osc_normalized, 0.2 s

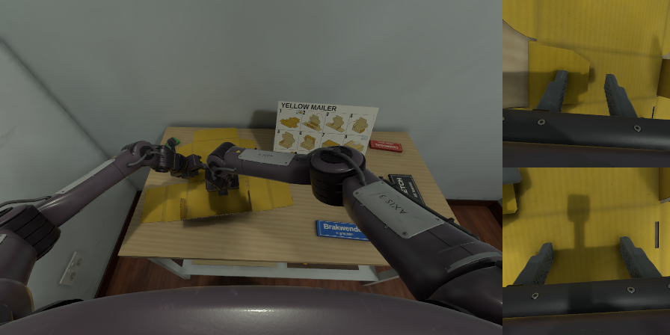R 530 103 17, 35 4 -94, 12 -99 0, 80. L 600 201 34, 40 -36 -85, 10 -90 43, 45. Base. Head 0 54. Camera 124 0 720, 58 0 -81, 0 -100 0

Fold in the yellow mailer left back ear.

[0.001, -0.002, 0.000, 0.000, 0.000, 0.000, -0.45, -0.007, 0.049, 0.098, 0.000, 0.000, 0.000, 0.18, 0.000, 0.000, 0.000, 0.000, 0.000]
